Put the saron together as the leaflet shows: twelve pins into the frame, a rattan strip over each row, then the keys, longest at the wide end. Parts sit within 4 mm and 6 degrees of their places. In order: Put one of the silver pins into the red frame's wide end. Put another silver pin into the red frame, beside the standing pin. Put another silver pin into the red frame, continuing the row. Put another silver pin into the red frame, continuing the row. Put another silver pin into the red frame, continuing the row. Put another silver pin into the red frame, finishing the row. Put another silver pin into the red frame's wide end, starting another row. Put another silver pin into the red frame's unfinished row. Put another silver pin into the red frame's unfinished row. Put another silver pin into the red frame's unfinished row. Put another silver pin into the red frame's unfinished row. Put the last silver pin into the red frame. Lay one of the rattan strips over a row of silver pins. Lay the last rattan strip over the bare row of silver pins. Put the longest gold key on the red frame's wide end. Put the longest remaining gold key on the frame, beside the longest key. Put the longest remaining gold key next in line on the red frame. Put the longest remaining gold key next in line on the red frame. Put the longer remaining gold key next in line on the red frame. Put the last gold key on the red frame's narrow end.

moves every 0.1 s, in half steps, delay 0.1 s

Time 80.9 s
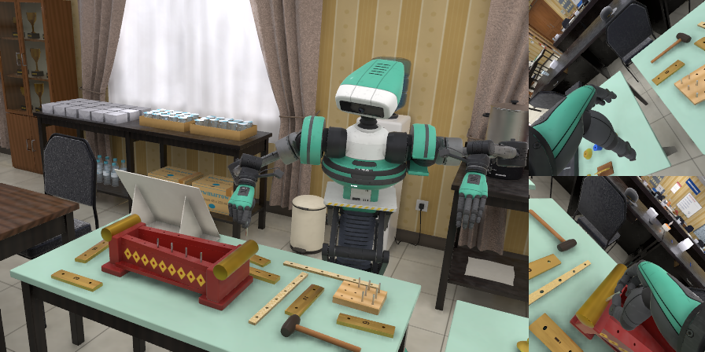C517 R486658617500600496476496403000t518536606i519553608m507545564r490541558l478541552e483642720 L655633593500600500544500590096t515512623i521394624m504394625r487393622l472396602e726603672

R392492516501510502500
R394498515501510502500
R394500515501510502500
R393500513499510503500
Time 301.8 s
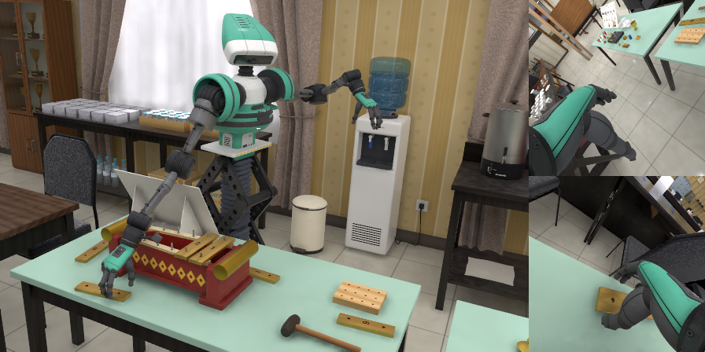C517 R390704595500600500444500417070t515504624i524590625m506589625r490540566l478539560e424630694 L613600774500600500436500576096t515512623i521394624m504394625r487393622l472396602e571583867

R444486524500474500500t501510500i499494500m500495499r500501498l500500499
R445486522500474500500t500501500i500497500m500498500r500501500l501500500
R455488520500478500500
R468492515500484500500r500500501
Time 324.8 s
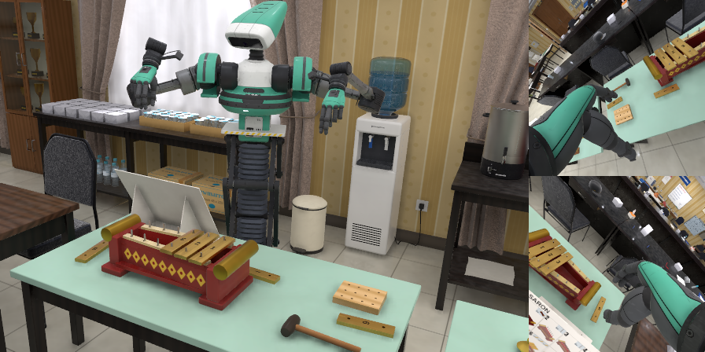C517 R394572691500600500470500405054t515512625i524581625m507581626r490540566l479539559e371576774 L556585677500600500535500594096t515512623i524395624m506394625r490460566l478461560e615572758

B500502422
B500503419
B500503417
B500503415
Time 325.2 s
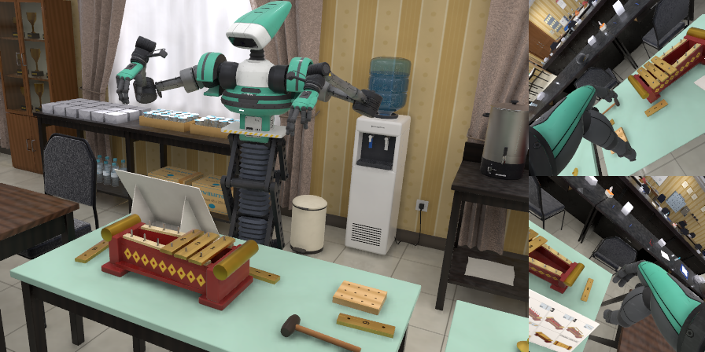C517 R374572716500600500449500414054t515512625i524581625m507581626r490540566l479539559e371576802 L529585665500600500555500583096t515512623i524395624m506394625r490460566l478461560e604572731

B500502414
B500502414
B500502415
B500503415
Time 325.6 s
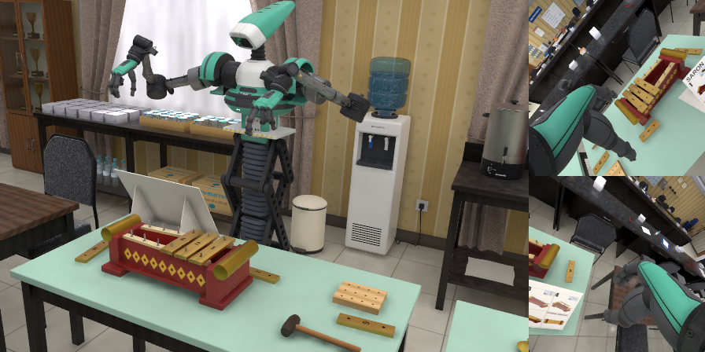C517 R360572748500600500429500430054t515512625i524581625m507581626r490540566l479539559e378576833 L496585660500600500574500567096t515512623i524395624m506394625r490460566l478461560e586572705

B500503417
B500503419
B500502422
B500502426
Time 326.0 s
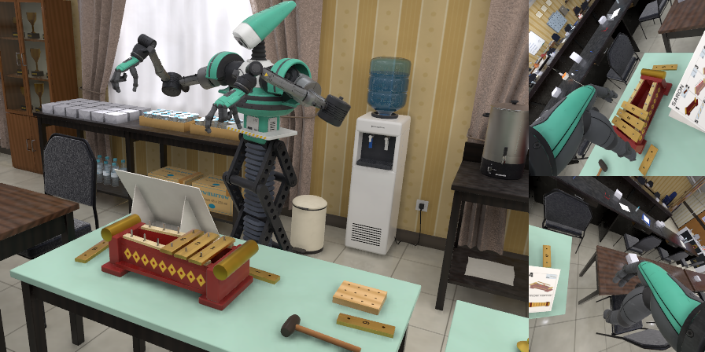C517 R354572782500600500414500449054t515512625i524581625m507581626r490540566l479539559e393576860 L465585663500600500589500546096t515512623i524395624m506394625r490460566l478461560e563572685

B500502430
B500502434
B500502439
B500502445
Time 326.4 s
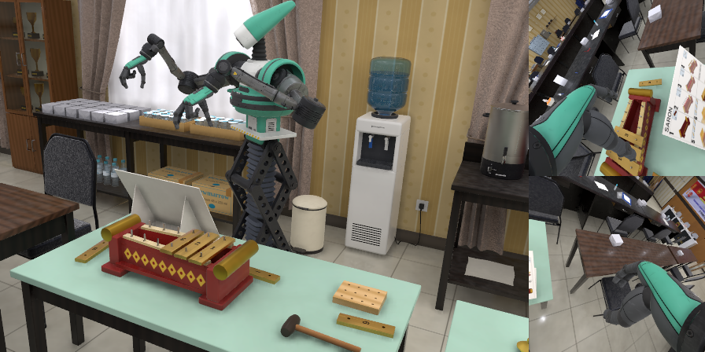C517 R356572812500600500405500468054t515512625i524581625m507581626r490540566l479539559e410576879 L439585672500600500596500527096t515512623i524395624m506394625r490460566l478461560e539572672

B500501451
B500501457
B500501463
B500501470
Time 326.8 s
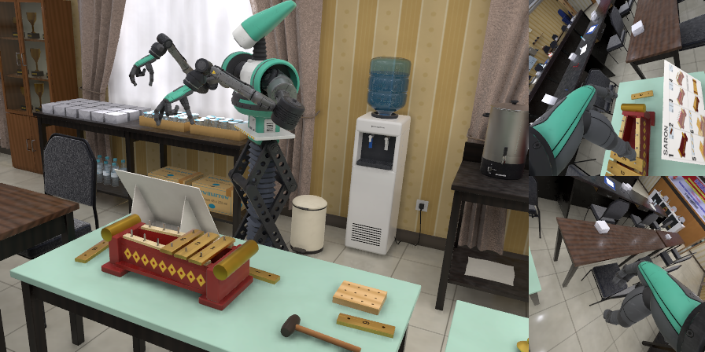C517 R361572832500600500401500483054t515512625i524581625m507581626r490540566l479539559e424576891 L422585682500600500599500512096t515512623i524395624m506394625r490460566l478461560e521572667

B500501477
B500501484
B500500491
B500500495
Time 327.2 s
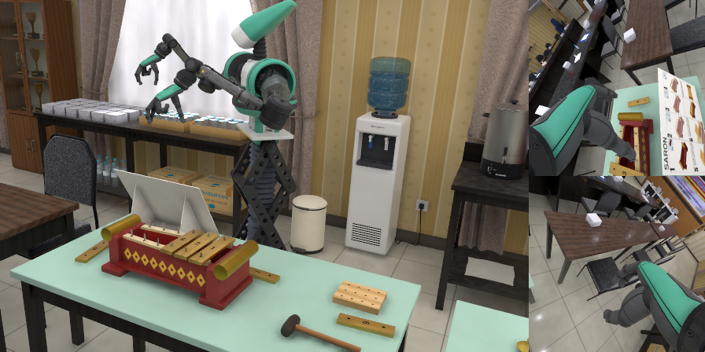C517 R364572842500600500400500490054t515512625i524581625m507581626r490540566l479539559e432576896 L414585687500600500600500505096t515512623i524395624m506394625r490460566l478461560e512572665

B501503490
B502506478
B502509466
B503511456
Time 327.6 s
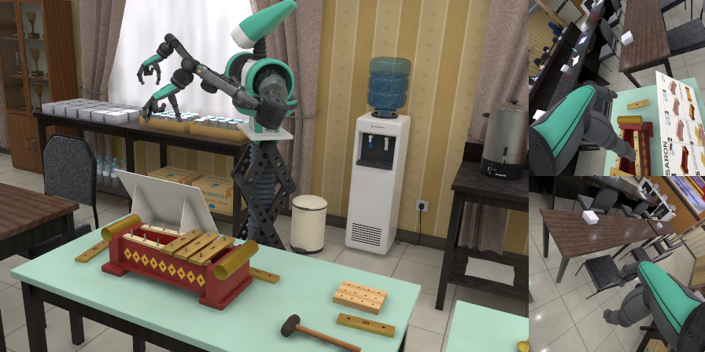C517 R366572846500600500400500494054t515512625i524581625m507581626r490540566l479539559e436576897 L410585690500600500600500501096t515512623i524395624m506394625r490460566l478461560e507572663

B504514446
B505515437
B506517430
R498500501 B507518425
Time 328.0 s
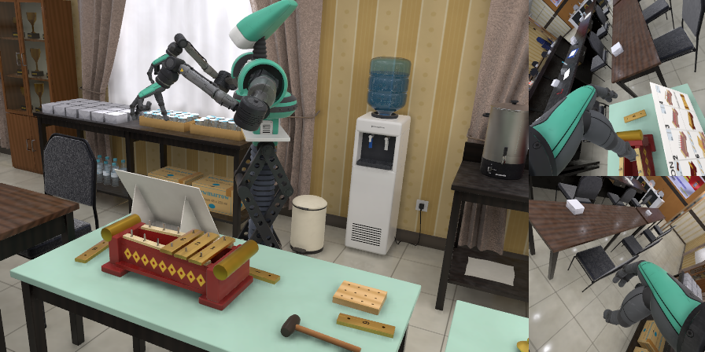C517 R377572859500600500400500510054t515512625i524581625m507581626r490540566l479539559e453576899 L396585698500600500599500485096t515512623i524395624m506394625r490460566l478461560e487572657

B507520422
B507520421
B507520422
B506518424
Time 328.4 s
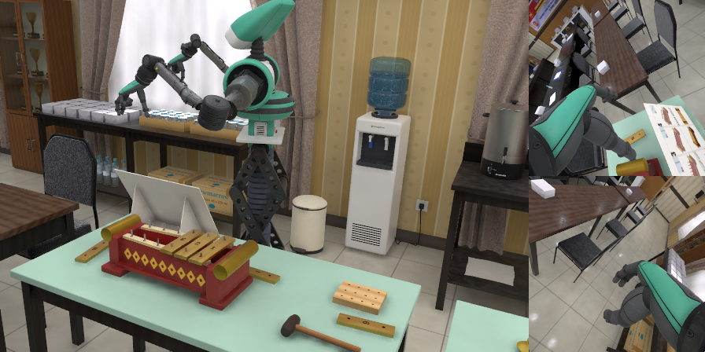C517 R394572876500600500405500532054t515512625i524581625m507581626r490540566l479539559e478576898 L376585715500600500593500463096t515512623i524395624m506394625r490460566l478461560e457572655

B506517429
B505516435
B505514443
B504512453
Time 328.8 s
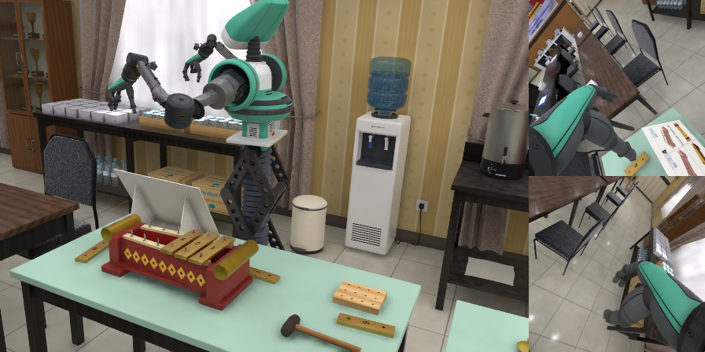C517 R414572888500600500414500551054t515512625i524581625m507581626r490540566l479539559e500576892 L363585734500600500583500445096t515512623i524395624m506394625r490460566l478461560e428572658

B503510463
B501507474
B501503487
hold
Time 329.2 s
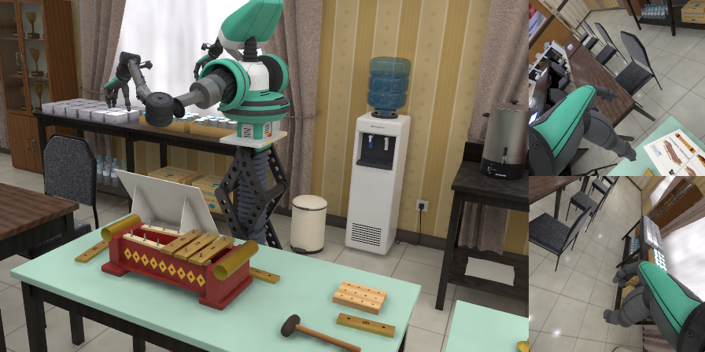C517 R425572893500600500421500561054t515512625i524581625m507581626r490540566l479539559e512576886 L357585746500600500576500435096t515512623i524395624m506394625r490460566l478461560e413572663

hold
hold
hold
hold
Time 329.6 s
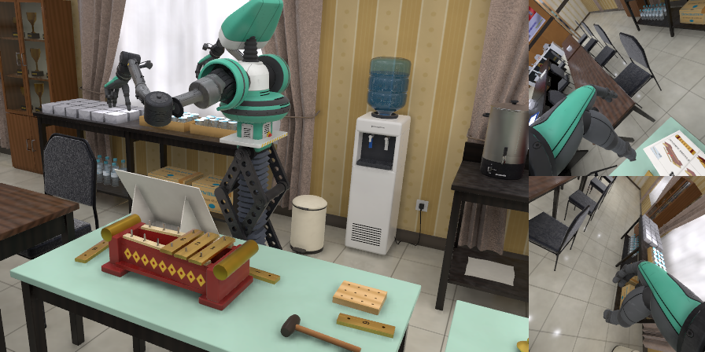C517 R427572893500600500421500561054t515512625i524581625m507581626r490540566l479539559e513576886 L357585747500600500576500435096t515512623i524395624m506394625r490460566l478461560e412572663

E502500
E518502
E546505
E581509
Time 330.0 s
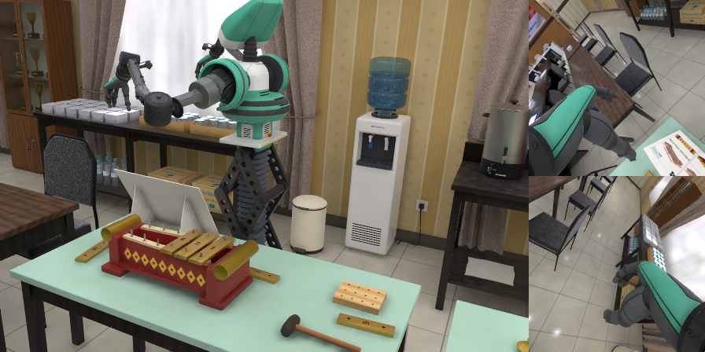C517 R426572893500600500421500561054t515512625i524581625m507581626r490540566l479539559e512576886 L357585746500600500576500435096t515512623i524395624m506394625r490460566l478461560e413572663

E612512
E635515
E645516
E642516
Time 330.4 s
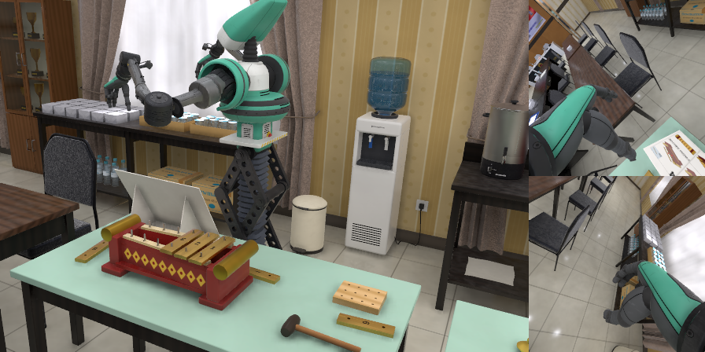C517 R426572893500600500421500561054t515512625i524581625m507581626r490540566l479539559e512576886 L357585746500600500576500435096t515512623i524395624m506394625r490460566l478461560e413572663

E626514
E598511
E562507
hold
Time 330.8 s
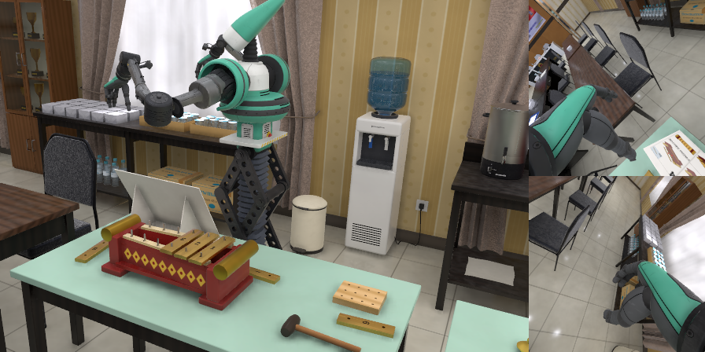C517 R426572893500600500421500561054t515512625i524581625m507581626r490540566l479539559e512576886 L357585746500600500576500435096t515512623i524395624m506394625r490460566l478461560e413572663

hold
hold
hold
hold
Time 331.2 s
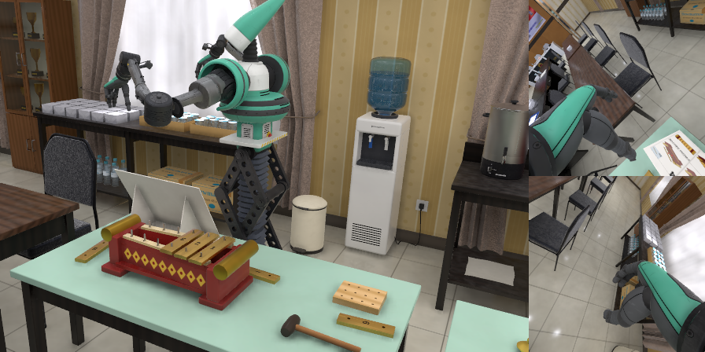C517 R426572893500600500421500561054t515512625i524581625m507581626r490540566l479539559e512576886 L357585746500600500576500435096t515512623i524395624m506394625r490460566l478461560e413572663

hold
L498500482500498500500t500498500i500504501m500502500
L495500463t500493501i500510501m500507500
L494498455500496500500t500489501i500515501m500512500
L496498457t500486501i500512500m500512500e535454467
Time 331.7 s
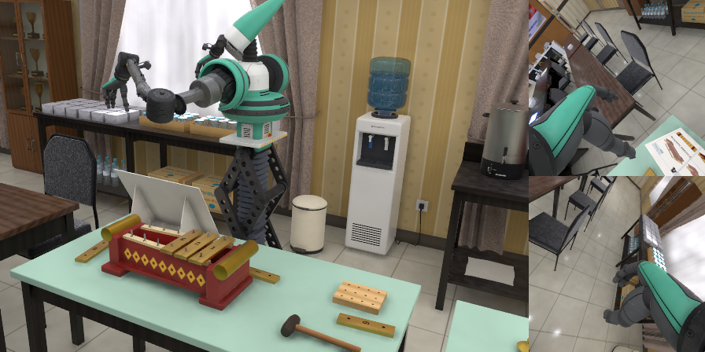C517 R426572893500600500421500561054t515512625i524581625m507581626r490540566l479539559e512576886 L356585742500600500577500436092t515508624i524402626m506398625r490460566l478461560e416568660

L495498463500498500500t500488500i500510500m500512500e524488482
L495500467500498500500t500491500i500504500m500506500e512532497
L493498461500496500500t500495500i500503500m500505500e510560505
L489502437500494500500t500496500m500501500e517576508
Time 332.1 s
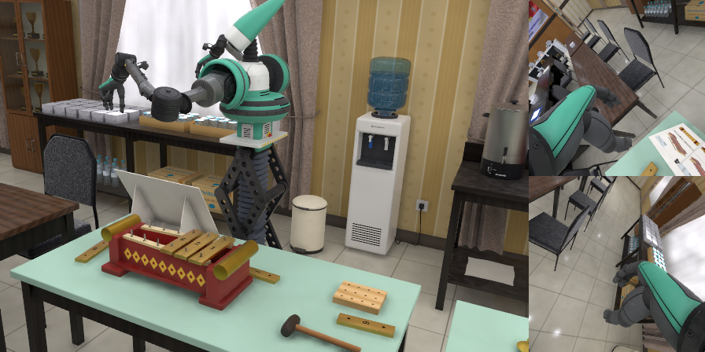C517 R426572893500600500421500561054t515512625i524581625m507581626r490540566l479539559e512576886 L355585734500600500578500437066t515493624i524414626m506411625r490460566l478461560e421566655

L486506410500494500500t500490500i500505500m500504500r500499498l501500499e528580506
L486526402498492500500t500499500i499500500m501500500r500499500l501500500
L490550409498490500500t500502500i500499500m500502500
L490574427498490500500i500498500m500501500r500500501
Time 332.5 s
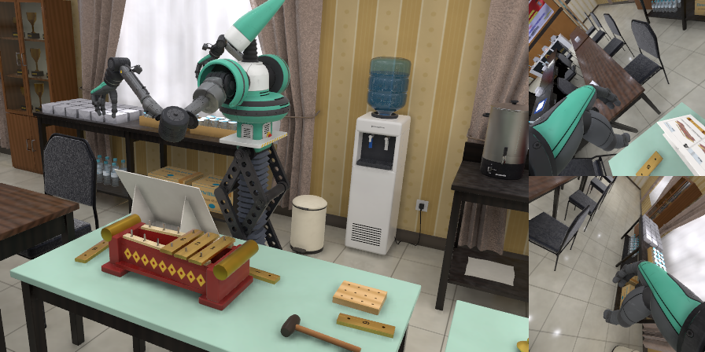C517 R426572893500600500421500561054t515512625i524581625m507581626r490540566l479539559e512576886 L352589716499600501581501442058t515488624i523416626m506413625r490459565l479461559e426583657

L491590443498490500500
L494598457498492500500
L495600463498492500500
L495602465498492500500
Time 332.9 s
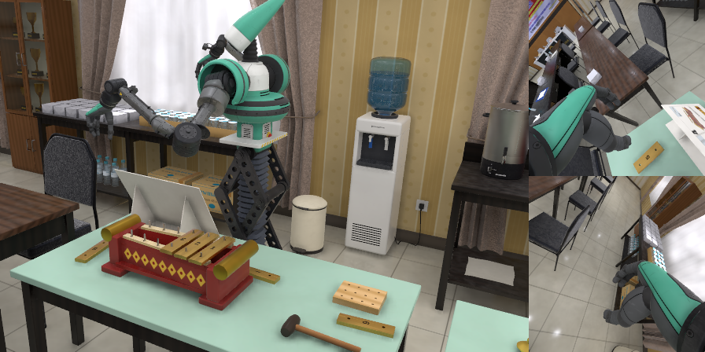C517 R426572893500600500421500561054t515512625i524581625m507581626r490540566l479539559e512576886 L350608704500600501585501448062t515491624i524415626m506415625r490460566l479461560e437597660

L495602465498492500500
L495602465500492500500
L497602468500492500500e537522511
L497600468500492502500e533518511
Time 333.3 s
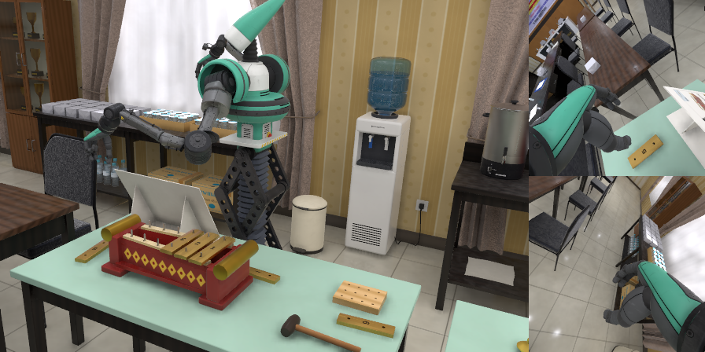C517 R426572893500600500421500561054t515512625i524581625m507581626r490540566l479539559e512576886 L349630696500600501588500453062t515492624i524415626m506415625r490460566l479461560e446604663

L495600465500492502500
L495602465498490500500
L495602465498490500500
L495600465500492502500
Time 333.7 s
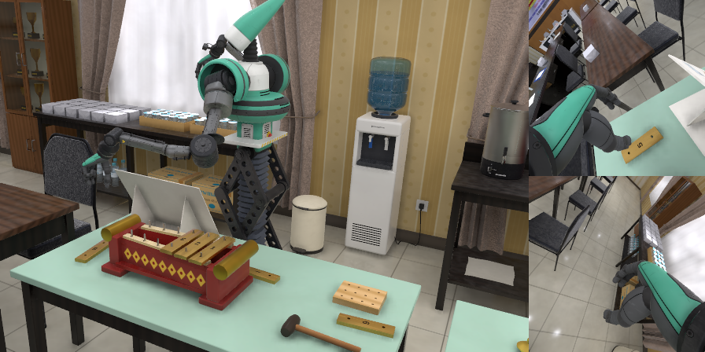C517 R426572893500600500421500561054t515512625i524581625m507581626r490540566l479539559e512576886 L348652689501600500591499459062t515492624i524415626m506415625r490460566l479461560e451608665

L495600467500492502500
L495600467500492502500
L495598465500492502500
L497592470500492500500
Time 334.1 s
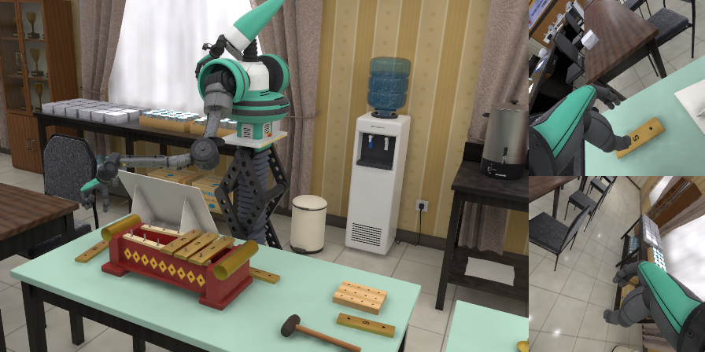C517 R426572893500600500421500561054t515512625i524581625m507581626r490540566l479539559e512576886 L347674682500600500593500464062t515492624i524415626m506415625r490460566l479461560e452612670

L496582474500492500500
L496564482
L499546492498498502500
L498524498
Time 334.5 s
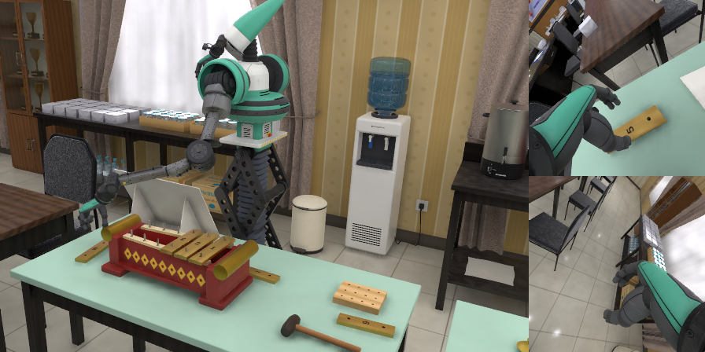C517 R426572893500600500421500561054t515512625i524581625m507581626r490540566l479539559e512576886 L346690677501600500595499468062t515492624i524415626m506415625r490460566l479461560e448615674

hold
hold
hold
hold
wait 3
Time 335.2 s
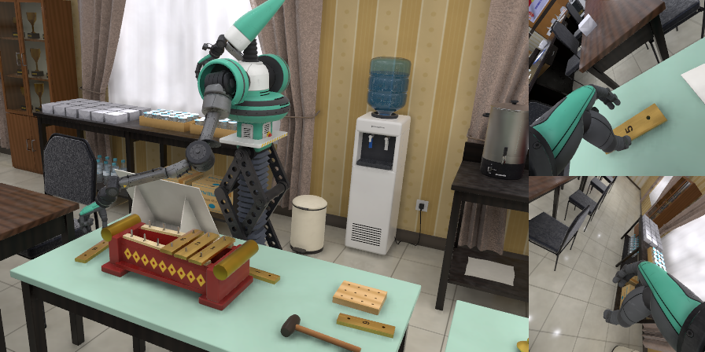C517 R426572893500600500421500561054t515512625i524581625m507581626r490540566l479539559e512576886 L346692677500600500595500468062t515492624i524415626m506415625r490460566l479461560e447616675

hold
L498508498t500502500i500498500m500498500
L497518492502498500500
L493528487
L491534485500498500500
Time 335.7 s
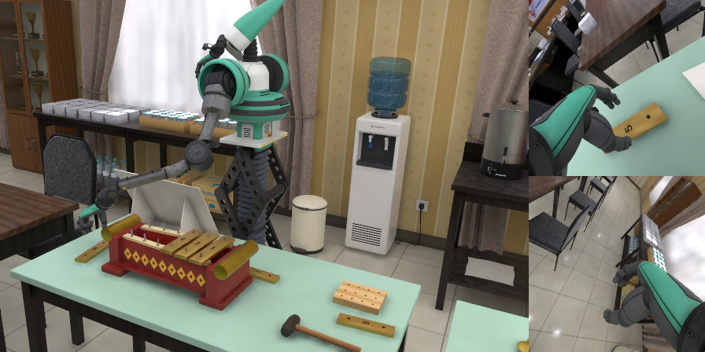C517 R426572893500600500421500561054t515512625i524581625m507581626r490540566l479539559e512576886 L346694676500600501595500469065t515493624i524413626m506413625r490460566l479461560e446616676

L493530487500498500500
L495522492500498500500
L498512496
hold
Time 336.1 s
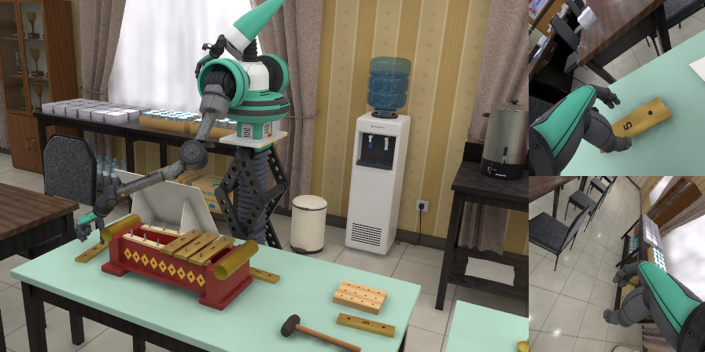C517 R426572893500600500421500561054t515512625i524581625m507581626r490540566l479539559e512576886 L344700673500600501595500470065t515493624i524413626m506413625r490460566l479461560e441616679

hold
L500500498
L500504498
L500508498
L502510500
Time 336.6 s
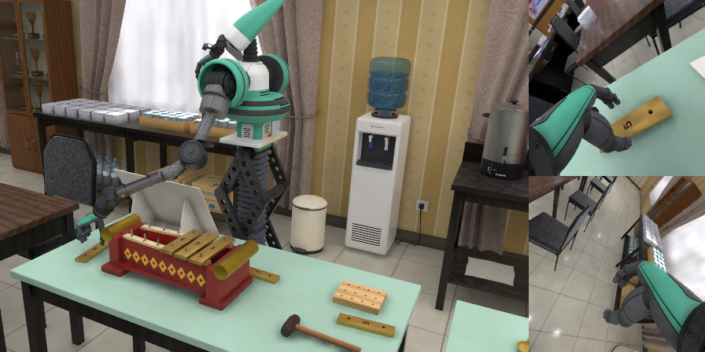C517 R426572893500600500421500561054t515512625i524581625m507581626r490540566l479539559e512576886 L344701673500600501595500470065t515493624i524413626m506413625r490460566l479461560e440616679

L502510500498500502500
L502510498
L502512498
L500512500
